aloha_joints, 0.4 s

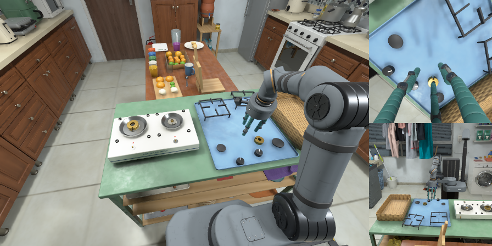R joints 88 -79 19 100 -20 61 59, 452 -237 100, 15 -8 -99, 98 13 14, 59. Torso joints 654. Base. Head -10 47. Camera 18 155 668, 67 -12 -73, -17 -98 0
[1.543, -1.377, 0.329, 1.739, -0.351, 1.065, 1.027, 0.46, 0.654, 0.000, 0.000, 0.000, -0.175, 0.819]

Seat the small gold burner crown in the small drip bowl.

[1.544, -1.150, 0.530, 1.520, -0.359, 1.283, 0.879, 0.46, 0.654, 0.000, 0.000, 0.000, -0.175, 0.819]
